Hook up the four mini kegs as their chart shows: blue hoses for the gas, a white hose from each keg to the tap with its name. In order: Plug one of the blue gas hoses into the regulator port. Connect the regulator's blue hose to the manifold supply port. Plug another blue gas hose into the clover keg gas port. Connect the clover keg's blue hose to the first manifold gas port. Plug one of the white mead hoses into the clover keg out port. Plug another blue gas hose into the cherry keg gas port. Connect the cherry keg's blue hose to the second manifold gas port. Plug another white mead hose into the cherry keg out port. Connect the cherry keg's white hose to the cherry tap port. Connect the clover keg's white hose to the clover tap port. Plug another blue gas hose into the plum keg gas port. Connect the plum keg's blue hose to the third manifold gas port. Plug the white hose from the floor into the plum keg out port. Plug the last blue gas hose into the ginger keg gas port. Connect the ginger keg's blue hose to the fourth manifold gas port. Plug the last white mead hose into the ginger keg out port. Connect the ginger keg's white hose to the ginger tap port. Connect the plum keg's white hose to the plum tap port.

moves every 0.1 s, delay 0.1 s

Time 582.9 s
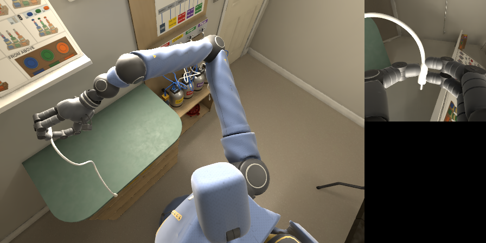C561 R391642315423542452464409477006t500481659i515508661m485511661e536639423

Rt500516491i500488493m500486493
hold
Rt500517490i500487492m500485492
Rt500518489i500486491m500484491
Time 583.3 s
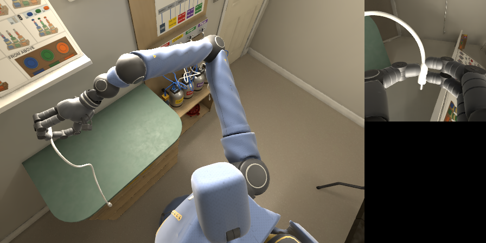C561 R391642315423542452464409477006t500481659i515509661m485511661e536639423

Rt500516491i500487492m500485492
Rt500515492i500488493m500486493
hold
hold
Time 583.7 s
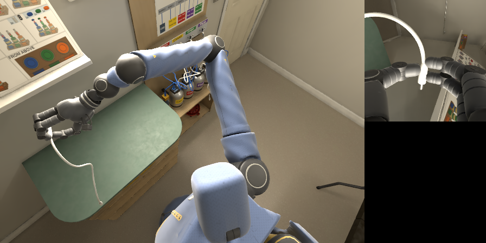C561 R391642315423542452464409477007t500481659i515509661m485511661e536639423

Rt500516490i500487492m500485492
Rt500518489i500486491m500484491 B500499500
Rt500520488i500484490m500482490 B500495500
B500489500
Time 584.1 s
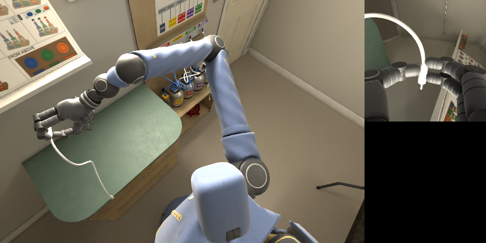C561 R391642315423542452464409477006t500481659i515509661m485511661e536639423

B501483500
Rt500518489i500486491m500484491 B501477500
Rt500517490i500487492m500485492 B501471500
Rt500516491i500488493m500486492 B501466500
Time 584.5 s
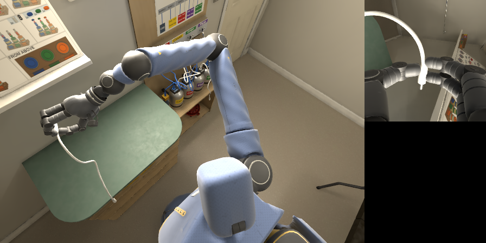C561 R397642321423542452464409477006t500481659i515508661m485511661e543639430

B502461500
R500499498t500515492m500486493 B502456500
B502452500
B502448499
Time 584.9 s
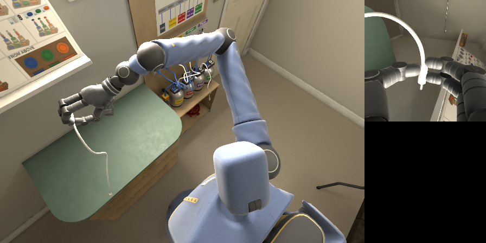C561 R407642330423542452464409477006t500481660i515508661m485511661e552639438

B502445499
B502443500
Rt500517490i500487492m500485492 B502442500
Rt500519489i500486491m500484491 B502441500
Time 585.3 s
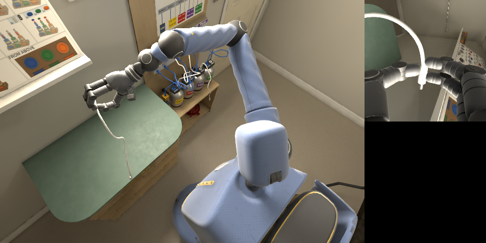C561 R423642346423542452464409477007t500481660i515508661m485511661e568639454

Rt500520487i500484490m500482489 B502440499
B502440499
Rm500482490 B502441500
Rt500520488 B502442500
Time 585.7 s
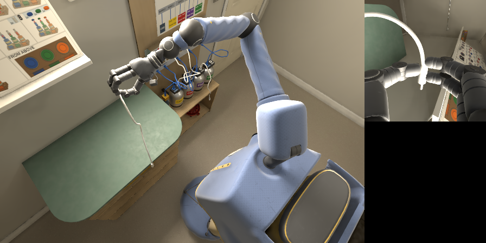C561 R443642366423542452464409477006t500481659i515508661m485511661e591639475

Rt500518489i500486491m500484491 B502444500
Rt500520488i500484490m500482490 B502447499
B502451499
Rt500518489i500486491m500484491 B502455500
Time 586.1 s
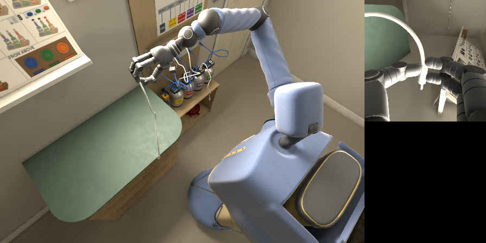C561 R460642382423542453464409477006t500481659i515508661m485511661e606638491

Rt500520488i500484490m500482490 B502459500
Rt500519489i500486491m500483491 B501464500
Rt500516491i500488493m500486492 B501469500
Rt500518490i500486492m500484492 B501474500
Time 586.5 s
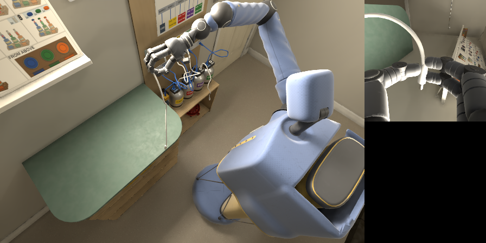C561 R470642392423542453464409477006t500481659i515508661m485511661e615638499

Rt500516491i500488493m500486492 B501480500
Rt500518489i500486491m500484491 B500487500
Rt500519488i500485490m500483490 B500493500
Rt500520488i500484490m500482490
